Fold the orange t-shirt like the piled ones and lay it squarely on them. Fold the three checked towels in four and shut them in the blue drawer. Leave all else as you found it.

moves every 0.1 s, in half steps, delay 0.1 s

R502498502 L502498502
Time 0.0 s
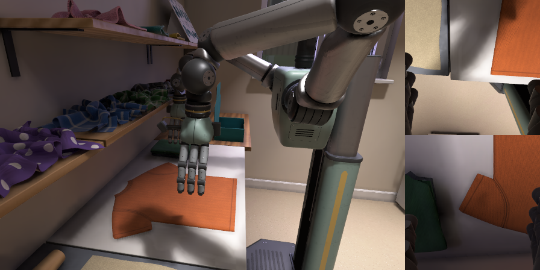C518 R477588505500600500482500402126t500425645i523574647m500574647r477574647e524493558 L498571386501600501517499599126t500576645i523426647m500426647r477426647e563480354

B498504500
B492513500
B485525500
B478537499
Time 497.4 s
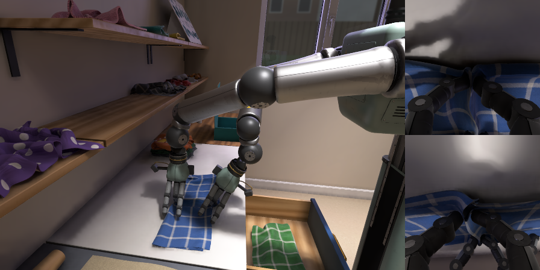C518 R509625434447585510482500402008t500480645i523603629m500505647r477599632e555525490 L482623436503600500518500598000t500508644i523405636m500491645r477407637e535520397

Rt500533482i500494505m500457462r500496503 Li500506504r500507504
Rt500531482i500494505r500494504 Lr500507504
Ri500494505m500458463r500494505 Li500504502r500507504
Ri500494505r500493504 Li500504502r500507503
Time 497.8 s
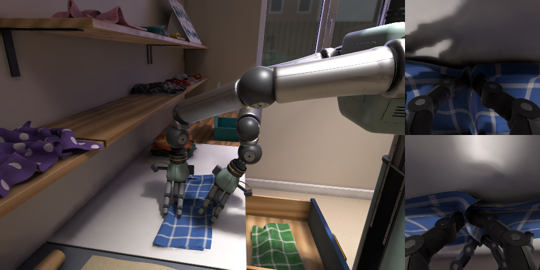C518 R509625434448585510482500402000t500484644i523597634m500501645r477594636e555525490 L482623436503600500518500598000t500508644i523412640m500491645r477416642e535520397

R504504499t500530483i500493505r500493504 Li500504502
R504504499500502500500i500493505r500493504 Li500505502r500503501
Rr500493504 Li500505502
Ri500494504r500493504 Li500505502
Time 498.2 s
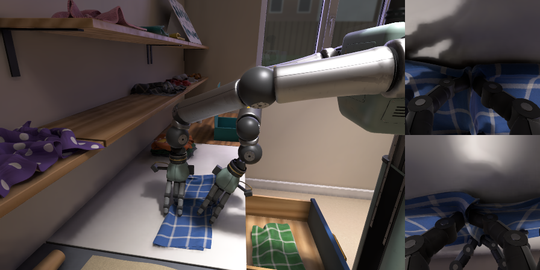C518 R509625434447585509482499402000t500484644i523595636m500501645r477586641e555525490 L482623436503600500518500598000t500508644i523418643m500491645r477422645e535520397

Ri500494504 Li500504502
Ri500493505r500496502
hold
hold
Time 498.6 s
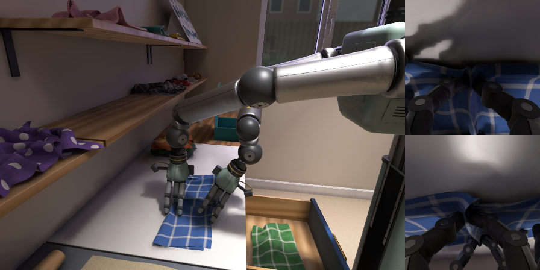C518 R509625434447585509481499402000t500484644i523594636m500501645r477579645e555525490 L482623436503600500518500598000t500508644i523422645m500491645r477422645e535520397

Ri500495504
Rr500499500
hold
R502504502e498496490 L504502499
R504500501 L504500499
R504494501 L502494500
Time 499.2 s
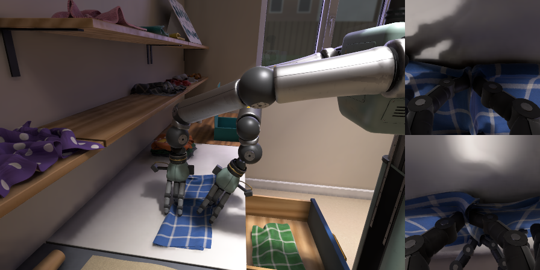C518 R509625433447585508482498402000t500484644i523593637m500501645r477578645e554525490 L482623436503600500518500598000t500508644i523422645m500491645r477422645e535520397

R504488501 L502488500
R504484501 L502484500
R504480499t500528485m500460467r500499500 L504480499
R504478501t500523489i500499500m500466475r500497501 L503478497
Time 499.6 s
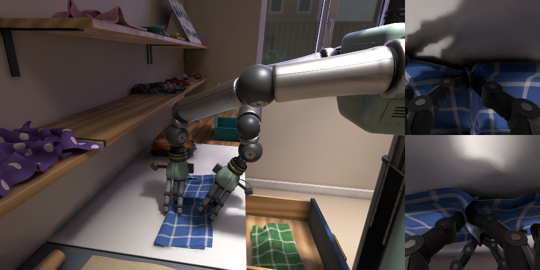C518 R509623434448585509481499402000t500484644i523587641m500501645r477578645e554523490 L482621436503600500518500598000t500508644i523423645m500491645r477422645e535518396

R504476501t500517493i500499501m500473483r500495502 L503474497
R504472501t500514495i500501500m500478487r500498501 L504470501
R504470499i500503498r500501500 L502468502
R504468499i500503498 L504468499
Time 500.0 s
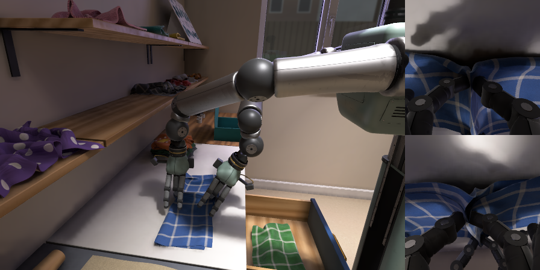C518 R509618434448585510481500402000t500483644i523585642m500501646r477574646e554521491 L482616436503600500518500598000t500508644i523423645m500491645r477422645e533514393

R504464501r500502499 L502464500
R506472501 L502472500
R504486499r500501499
Rt500517492m500473482 L504496499
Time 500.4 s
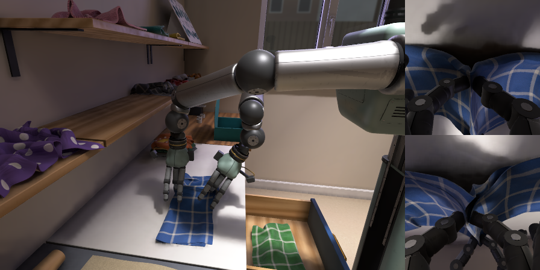C518 R509611434448585509481500402000t500483644i523586642m500501646r477576646e553517492 L482610436503600500518500598000t500508644i523423645m500491645r477422645e532510391

Rt500521490i500503498m500469478r500501500
Rt500524488m500465474
R504498501t500526486m500462470
R504494501t500530482m500457462 L504494499
R504486501 L504486499
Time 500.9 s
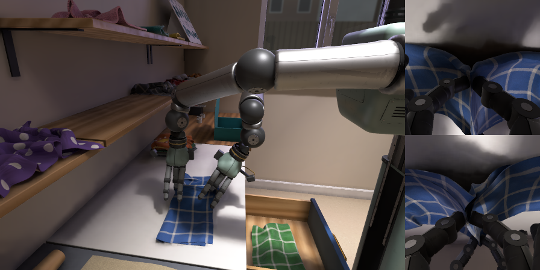C518 R509611434448585510481500402000t500484644i523586642m500501646r477578645e553517492 L482609436503600500518500598000t500508644i523423645m500491645r477422645e532510391

R506476499 L504474499
R508466498e496470499 L504466499
R508458498t500530483m500458463e494448491 L506456499
R510454498e494444491 L508452498
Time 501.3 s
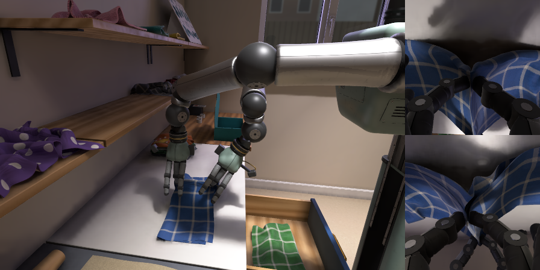C518 R510605434448585510481500402000t500484644i523586642m500501646r477577645e553514492 L483604436503600500518500598000t500508644i523423645m500491645r477422645e532507390

R514450497e497440488 L510450498
R516450499t500527486m500461468e499438488 L512448497e500462492
R518452498t500530483m500458463e502438489 L514448497e503458493
R522452497e505438487 L518450496e501460487
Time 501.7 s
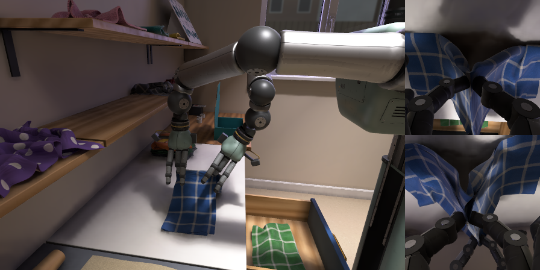C518 R512595433447585509481499402000t500484644i523586642m500501646r477577645e552500489 L485593436503600499518500598000t500508644i523423645m500491645r477422645e531499386

R524452497e507436486 L518450498e504460489
R524452497e511438485 L520450498e503460493
R522452497e513438487 L518452496e504462491
R522452497e515438486 L518452496e507460492
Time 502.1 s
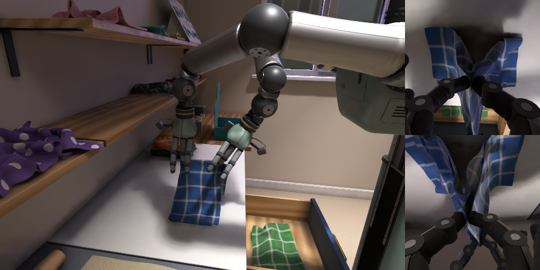C518 R516585432447584509481499402000t500484644i523586642m500501646r477577645e554486486 L489583435503600499518500598000t500508644i523423645m500491645r477422645e532490382

R524452497e519438486 L518450498e509460494
R524452497e518444490 L516450499e511464494
R522452497e519452494 L516450497e509466494
R522452497e523448493 L516450497e511460495
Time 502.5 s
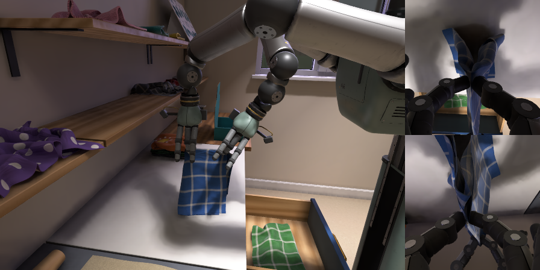C518 R520575432447584509481499402000t500484644i523586642m500501646r477577645e558473484 L492573434503600499518500598000t500508644i523423645m500491645r477422645e533481379

R522456497e523450493 L516452499e512462497
R522458497 L516456499e511470494
R520464496 L514464497
R514472497 L508472498
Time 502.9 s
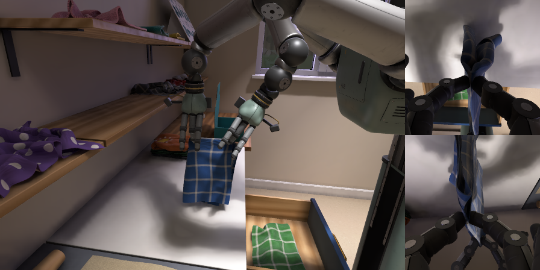C518 R523566431447584509481499402000t500484644i523586642m500501646r477577645e562463483 L496564433503600499518500598000t500508644i523423645m500491645r477422645e536473376

R510482498 L504482499
R508492500502500500500
hold
L500496502
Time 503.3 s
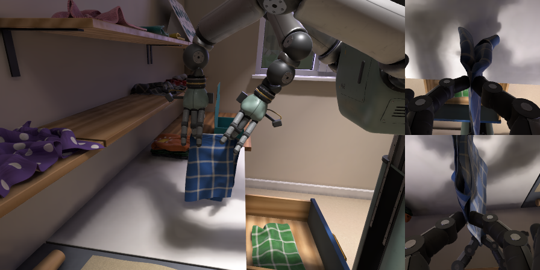C518 R524563431447584510481500402000t500484644i523587642m500501646r477577645e564460483 L497561433503600499518500598000t500508644i523423645m500491645r477422645e537471375

hold
hold
hold
hold
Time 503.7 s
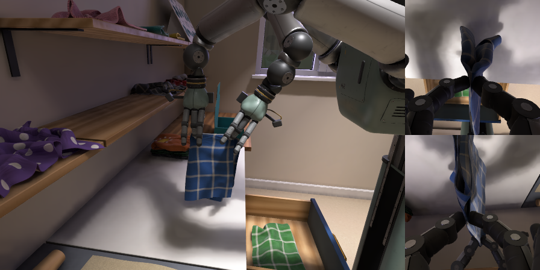C518 R524563431447584510481500402000t500484644i523587642m500501646r477577645e564460483 L497561433504600499518500598000t500508644i523423645m500491645r477422645e537470375

hold
hold
hold
hold
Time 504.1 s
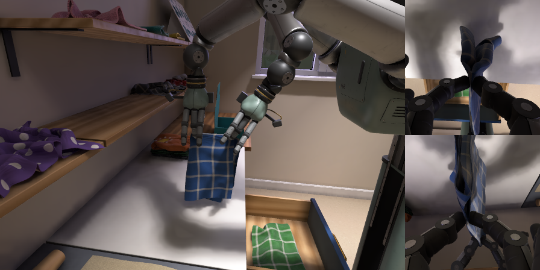C518 R524563431447584510481500402000t500484644i523587642m500501646r477577645e564460483 L497561433504600499518500598000t500508644i523423645m500491645r477422645e537470375

hold
hold
hold
hold
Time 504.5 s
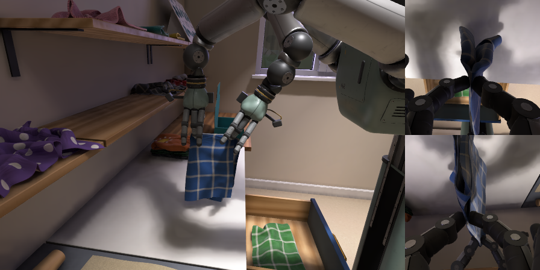C518 R524563431447584510481500402000t500484644i523587642m500501646r477577645e564460483 L497561433504600499518500598000t500508644i523423645m500491645r477422645e537470375

hold
hold
hold
hold
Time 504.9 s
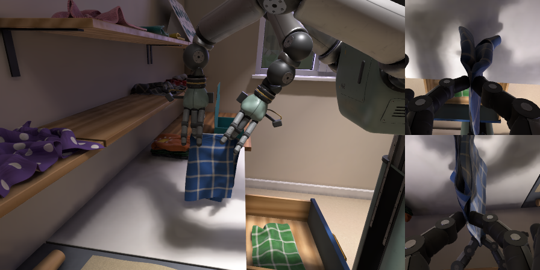C518 R524563431447584510481500402000t500484644i523587642m500501646r477577645e564460483 L497561433504600499518500598000t500508644i523423645m500491645r477422645e537470375

hold
hold
hold
hold
hold
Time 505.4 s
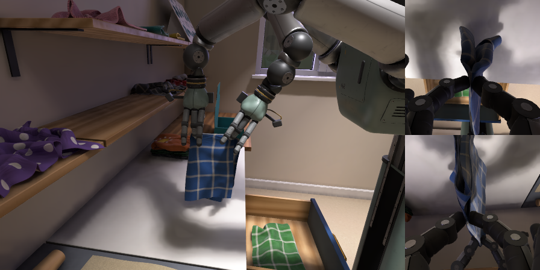C518 R524563431447584510481500402000t500484644i523587642m500501646r477577645e564460483 L497561433504600499518500598000t500508644i523423645m500491645r477422645e537470375

hold
hold
hold
hold
B494500500
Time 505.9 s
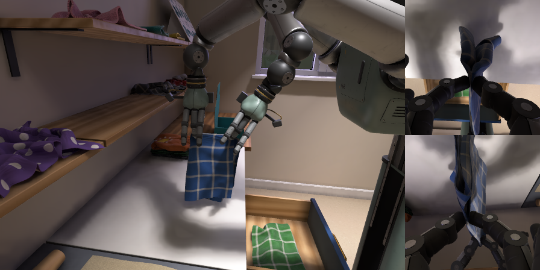C518 R524563431447584510481500402000t500484644i523587642m500501646r477577645e564460483 L497561433504600499518500598000t500508644i523423645m500491645r477422645e537470375

B483500500
B468500500
B456500500
B447500500
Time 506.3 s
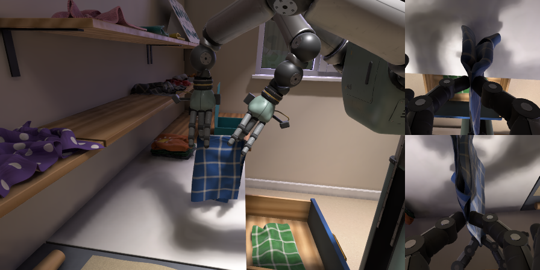C518 R532563429448585510481500402000t500484644i523587642m500501646r477577645e571460481 L505562432504600499518500598000t500508644i523423645m500491645r477422645e544470374

B441500500
B439500499
B443500499
B449500500
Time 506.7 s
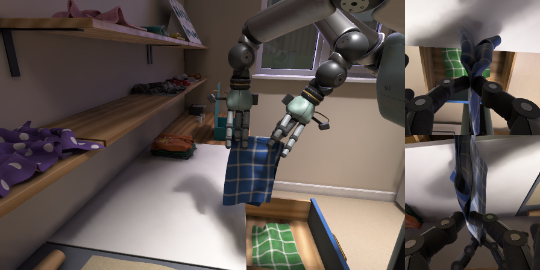C518 R559562424447584510481500402000t500484644i523587642m500501646r477577645e595460477 L532560427503600499518500598000t500508644i523423645m500491645r477422645e568470369

B460500500
B471500500
B486500500
hold
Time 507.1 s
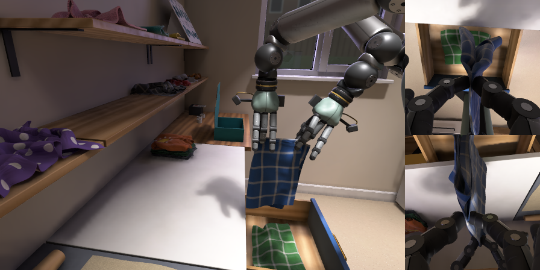C518 R575562421447584510481500402000t500484644i523587642m500501646r477577645e613461473 L548560424503600499518500598000t500508644i523423645m500491645r477422645e586471367

hold
hold
hold
hold
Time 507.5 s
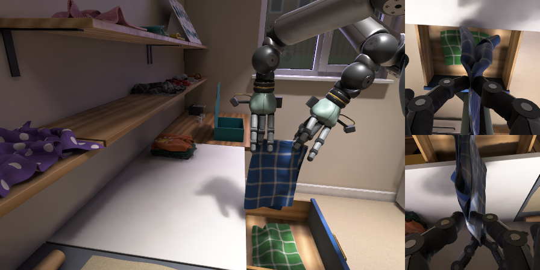C518 R573563422448585510481500402000t500484644i523587642m500501646r477577645e614461473 L546562424504600499518500598000t500508644i523423645m500491645r477422645e587471366

hold
hold
L496500501
L496500501
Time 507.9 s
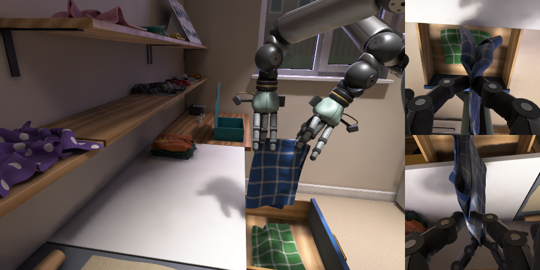C518 R575563421447584510481500402000t500484644i523587642m500501646r477577645e614460473 L548561424503600499518500598000t500508644i523423645m500491645r477422645e587470366

R502498502500500500500 L502498502
hold
hold
hold
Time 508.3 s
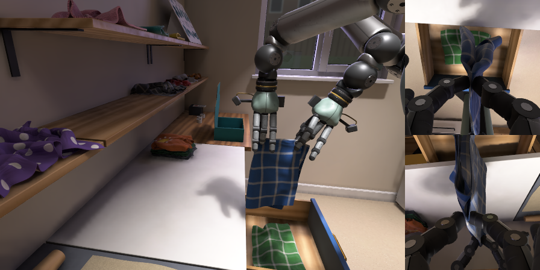C518 R574563422447584510481500402000t500484644i523587642m500501646r477577645e614460473 L548561424503600499518500598000t500508644i523423645m500491645r477422645e587470366

hold
hold
hold
hold
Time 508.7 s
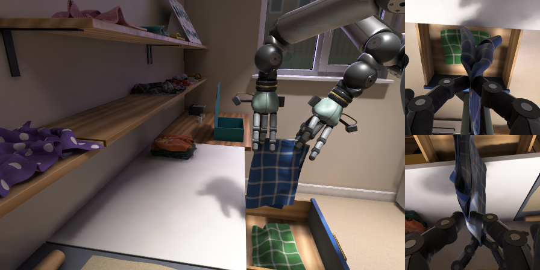C518 R574563422447584510481500402000t500484644i523587642m500501646r477577645e614460473 L547561424503600499518500598000t500508644i523423645m500491645r477422645e587470366

hold
hold
hold
hold
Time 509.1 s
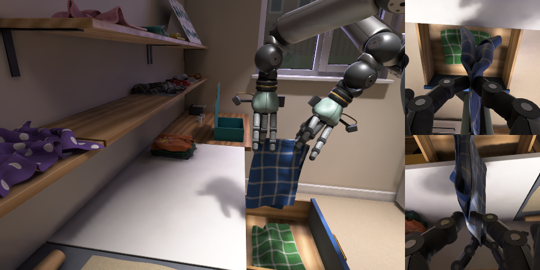C518 R574563422447584510481500402000t500484644i523587642m500501646r477577645e614460473 L548561424503600499518500598000t500508644i523423645m500491645r477422645e587470366

hold
hold
hold
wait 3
R506500489498500500500 L502500489498500500500
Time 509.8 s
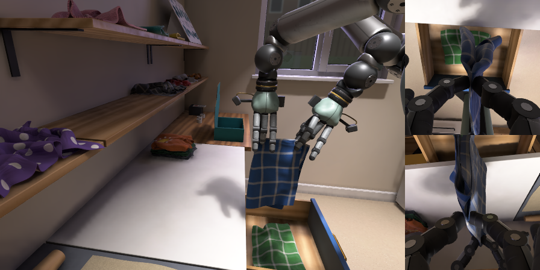C518 R574563422447584510481500402000t500484644i523587642m500501646r477577645e614460473 L548561424503600499518500598000t500508644i523423645m500491645r477422645e587470366

R507502476494500501500 L503500477494500501500e504490499
R508504461492500502500 L504502464492500502500e508482498
R508506451490500500500 L502506454490500502500e507486492
R508510441486500501500 L502510444488500503500
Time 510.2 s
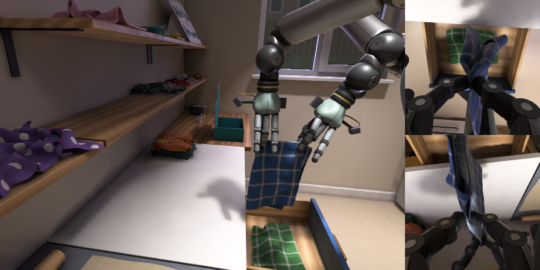C518 R575563417447584508481497402000t500484644i523587642m500501646r477577645e614461471 L548561419503600496518504598000t500508644i523423645m500491645r477422645e588468365

R507512437484500503500 L499512441486500503500
R506516435486498503500 L499514441486500503500
R507518437486498501500 L497514441487500505500
R504520436484500501500e494526471 L495518440487500505500
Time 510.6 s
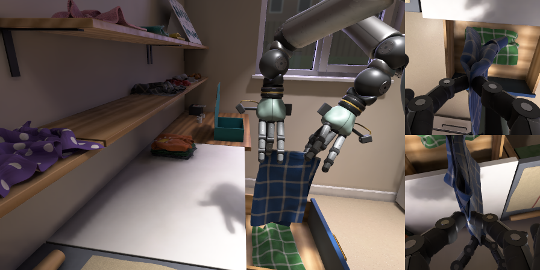C518 R575566404445584500481487403000t500484644i523587642m500501646r477577645e612466465 L548564407502599487518513597000t500508644i523423645m500491645r477422645e588467361

R502522434484500501500e495528466 L494520436484500503500
R501526432486498503500e491540467 L492524434486500503500
R499530431486498503500e484560473 L492530434487500505500
R500534434484500501500e480570484 L493534438487500505500
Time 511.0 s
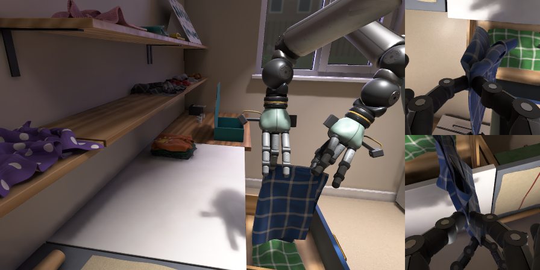C518 R574571390444582491482477404000t500484644i523587642m500501646r477577645e611472457 L547569393500597477518523596000t500508644i523423645m500491645r477422645e588468357

R501536447484500501500e480576492 L491534449486500503500
R502536465488500503500e482574502 L493536467488500503500
R505538478490500502500e484572503 L496538482491500504500
R505540487e488570511 L498540490
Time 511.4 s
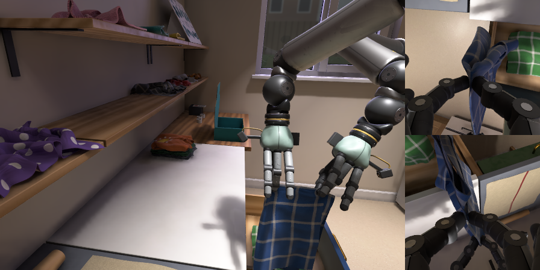C518 R573579378443580484482468407000t500484644i523587642m500501646r477577645e607487455 L546578381499595468517532593000t500508644i523423645m500491645r477422645e587472355

R506542490e492566508 L499542494e487536505
R505542495e493564508 L497542497e487538505
R505540497e493560508 L498538498
R506532499e499548506 L500530500
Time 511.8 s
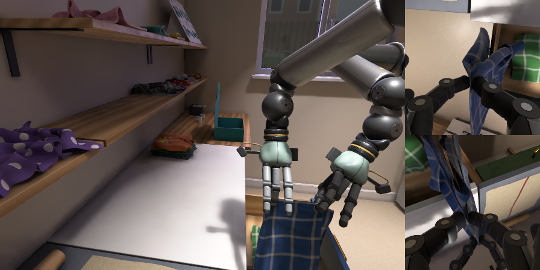C518 R573589376443580482482466408000t500484644i523587642m500501646r477577645e605501456 L546587379498594466517534593000t500508644i523423645m500491645r477422645e584478356

R506522501e499534506 L500522502
R506512501e501522504
L498500502
hold
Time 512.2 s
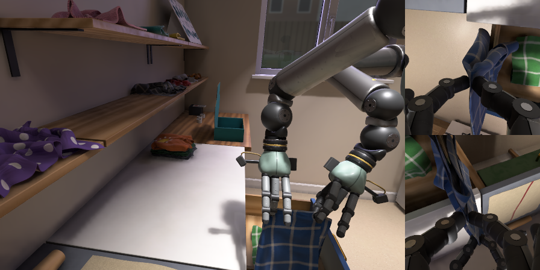C518 R573594376442580482482466408000t500484644i523587642m500501646r477577645e605508457 L546592379497594466517534593000t500508644i523423645m500491645r477422645e583481356

hold
hold
hold
hold
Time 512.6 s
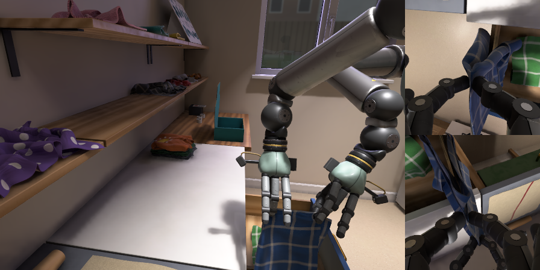C518 R573594376442580482483466408000t500484644i523587642m500501646r477577645e605508457 L546592379497594466517534593000t500508644i523423645m500491645r477422645e583481356

hold
hold
hold
hold
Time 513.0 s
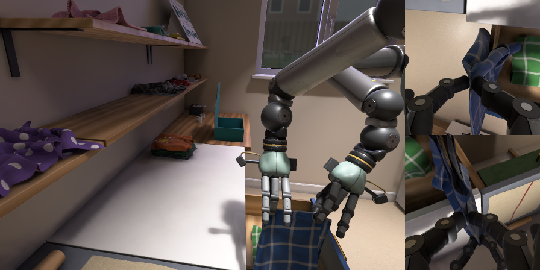C518 R573594376442580482482466408000t500484644i523587642m500501646r477577645e605508457 L546592379497594466517534593000t500508644i523423645m500491645r477422645e583481356

hold
hold
hold
hold
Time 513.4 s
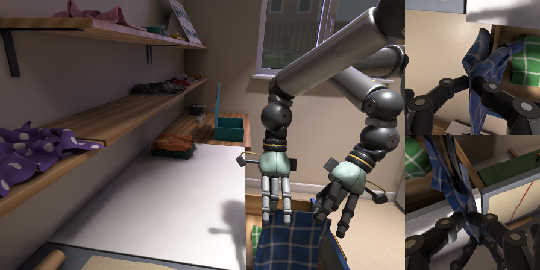C518 R573594376442580482482466408000t500484644i523587642m500501646r477577645e605508457 L546592379497594466517534593000t500508644i523423645m500491645r477422645e583481356

hold
hold
hold
hold
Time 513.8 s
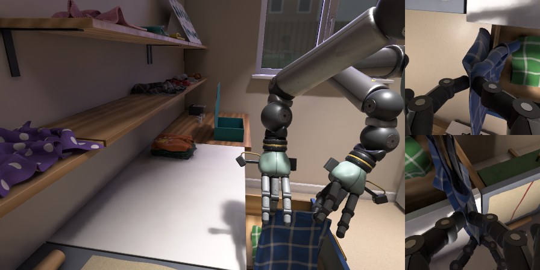C518 R573594376442580482482466408000t500484644i523587642m500501646r477577645e605508457 L546592379497594466517534593000t500508644i523423645m500491645r477422645e583481356

hold
hold
R506506499 L500506502
R506516499e499528506 L500516502
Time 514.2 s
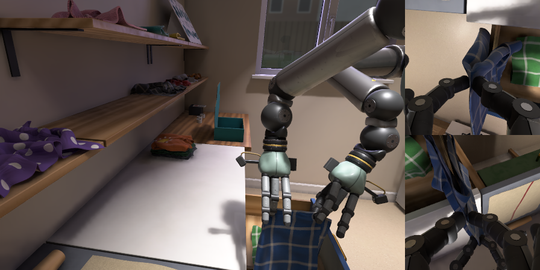C518 R572594376442580482482466408000t500484644i523587642m500501646r477577645e605508457 L546592379497594466517534593000t500508644i523423645m500491645r477422645e583481356

R506526501e501546512 L501526504
R505532505e501540512 L499530506
R506536507498500500500e503540514 L500534508
R508534508e504544518 L502534510
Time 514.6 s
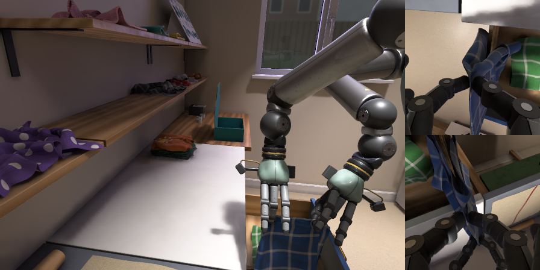C518 R573601377443580482483466408000t500484644i523587642m500501646r477577645e605515458 L546599380497594466517534593000t500508644i523423645m500491645r477422645e582485358

R509532512502500500500e503540516 L503532516
R509530521504500499500e503524512 L503528524502500500500e494536510
R511526530504500499500e500512518 L505524532506500499500e495540505
R512524538504500499500e497508525 L508522537506500501500e497534513
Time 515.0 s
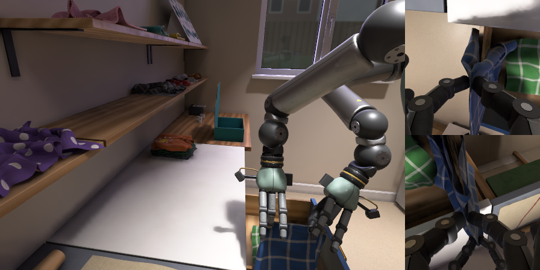C518 R573608380443580483482468407000t500484644i523587642m500501646r477577645e606522461 L546606383498594467517533593000t500508644i523423645m500491645r477422645e581491360

R513520540504500499500 L509520541504502501500
R513518542504500499500 L508518545504502501500
R513518542506500499500 L507516543504500499500
R511518541505500497500 L507516541506500499500
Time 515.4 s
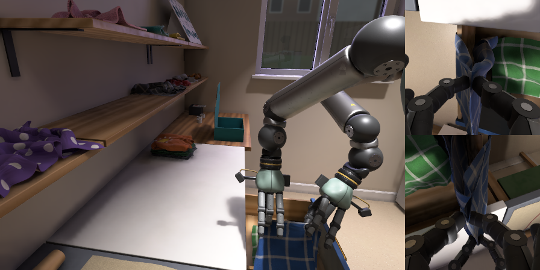C518 R575612389443581485483471406000t500484644i523587642m500501646r477577645e605524466 L548610392498596470518529594000t500508644i523423645m500491645r477422645e581496363

R512518538505500497500 L509516541506500501500
R513518540 L509514541506500501500
R513516542504500499500e498498527 L509514541506500501500
R511514541505500497500 L507514541
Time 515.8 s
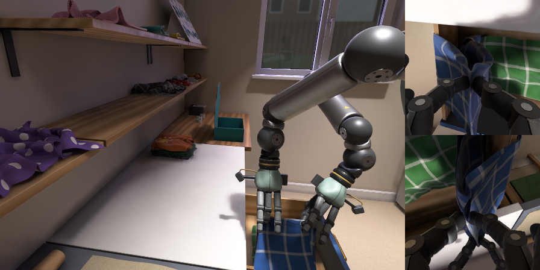C518 R577616397444582488482474405000t500484644i523587642m500501646r477577645e605525472 L549614400499597475518525595000t500508644i523423645m500491645r477422645e580500368

R511514541505500497500 L507514541504500499500
R511516543506500499500 L509512543506500499500
R513516540506500499500 L509512543506500501500
R512516538505500497500 L509514541506500501500
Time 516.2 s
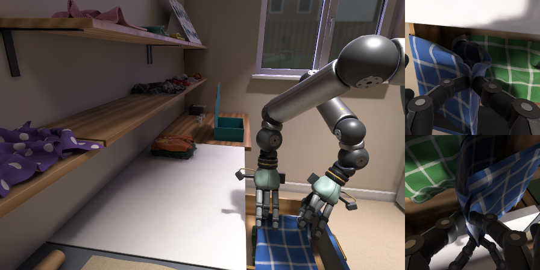C518 R578620406446583491482478404000t500484644i523587642m500501646r477577645e605525477 L551618409500597478518522596000t500508644i523423645m500491645r477422645e581503373

R511516539505500497500 L509516539506500499500
R511516539505500497500 L509516539506500499500
R511516541505500497500e501498522 L509514539506500501500
R513516540505500497500 L509514541506500501500
